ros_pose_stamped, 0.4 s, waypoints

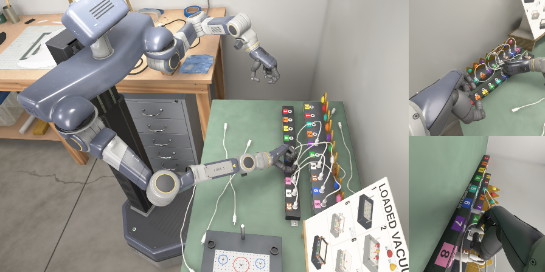R 657 186 60, 87 19 -46, -19 98 6, 2, tips 17 34 107, 19 56 108, 6 45 63, -10 43 56, -22 42 51. L 440 350 259, 5 -26 -97, -98 -17 0, 17, tips 17 -25 107, 17 -69 107, 7 -44 74, -10 -40 66, -21 -39 59. Base. Camera 792 -530 1032, -41 53 -74, 85 51 -11
right_pose: {position: {x: 0.6574, y: 0.1856, z: 0.0602}, orientation: {x: -0.064, y: 0.851, z: 0.076, w: 0.515}}
right_gripper: {position: 0.0017}
right_thumb: {thumb_x: 0.0175, thumb_y: 0.0338, thumb_z: 0.1066}
right_index: {index_x: 0.0186, index_y: 0.0563, index_z: 0.1076}
right_middle: {middle_x: 0.0063, middle_y: 0.0448, middle_z: 0.0628}
right_ring: {ring_x: -0.0101, ring_y: 0.0432, ring_z: 0.0556}
right_little: {little_x: -0.0217, little_y: 0.0417, little_z: 0.0509}
left_pose: {position: {x: 0.4404, y: 0.3496, z: 0.2590}, orientation: {x: 0.759, y: -0.637, z: 0.101, w: 0.084}}
left_gripper: {position: 0.0169}
left_thumb: {thumb_x: 0.0169, thumb_y: -0.0248, thumb_z: 0.1065}
left_index: {index_x: 0.0173, index_y: -0.0694, index_z: 0.1075}
left_middle: {middle_x: 0.0066, middle_y: -0.0440, middle_z: 0.0743}
left_ring: {ring_x: -0.0100, ring_y: -0.0402, ring_z: 0.0660}
left_little: {little_x: -0.0211, little_y: -0.0390, little_z: 0.0595}
base: {forward: 0.0000, left: 0.0000, turn_left: 0.000}

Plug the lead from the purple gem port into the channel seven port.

right_pose: {position: {x: 0.6574, y: 0.1863, z: 0.0572}, orientation: {x: -0.063, y: 0.851, z: 0.075, w: 0.516}}
right_gripper: {position: 0.0003}
right_thumb: {thumb_x: 0.0175, thumb_y: 0.0398, thumb_z: 0.1035}
right_index: {index_x: 0.0200, index_y: 0.0510, index_z: 0.1050}
right_middle: {middle_x: 0.0063, middle_y: 0.0446, middle_z: 0.0629}
right_ring: {ring_x: -0.0102, ring_y: 0.0435, ring_z: 0.0553}
right_little: {little_x: -0.0213, little_y: 0.0417, little_z: 0.0509}
left_pose: {position: {x: 0.4404, y: 0.3494, z: 0.2592}, orientation: {x: 0.759, y: -0.637, z: 0.101, w: 0.084}}
left_gripper: {position: 0.0175}
left_thumb: {thumb_x: 0.0172, thumb_y: -0.0244, thumb_z: 0.1059}
left_index: {index_x: 0.0176, index_y: -0.0702, index_z: 0.1072}
left_middle: {middle_x: 0.0066, middle_y: -0.0441, middle_z: 0.0744}
left_ring: {ring_x: -0.0101, ring_y: -0.0395, ring_z: 0.0657}
left_little: {little_x: -0.0208, little_y: -0.0389, little_z: 0.0595}
